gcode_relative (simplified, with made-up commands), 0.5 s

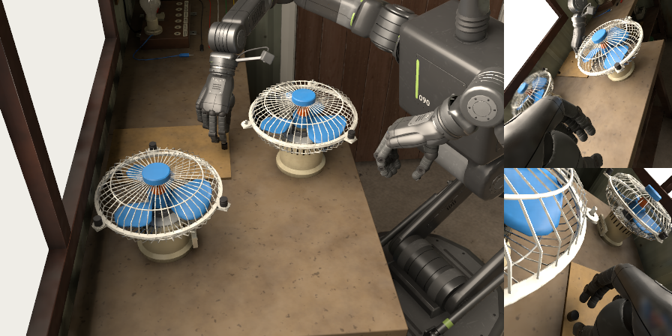R 524 -256 872, 0 0 -100, 71 71 0, 26, tips 15 26 125, 23 67 125, 7 67 125, -10 40 66, -22 39 59. L 381 197 1032, 0 0 -100, -44 90 0, 25, tips 15 -27 125, 21 -67 125, 5 -66 126, -12 -68 121, -27 -69 109. Base. Camera 997 760 1698, -37 -67 -64, -87 48 -1

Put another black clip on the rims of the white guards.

T1 G91 G1 X-0.1 Y0.8 Z-10.4
T2 G91 G1 X0.0 Y0.0 Z0.0 A0.0 B0.0 C0.0 S24.8
